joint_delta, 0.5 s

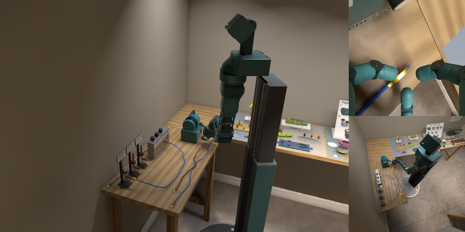R joints 93 10 80 29 -68 64, 77 -480 870, -24 -54 -81, -95 -2 30, 30, tips 0 -23 137, 20 11 136, -20 12 136. Torso joints 805. Base. Camera 418 1358 1930, -3 -90 -43, -100 3 1

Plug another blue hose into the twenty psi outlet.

R500501453509542468501t500500499i500500500m500500500 B500500500
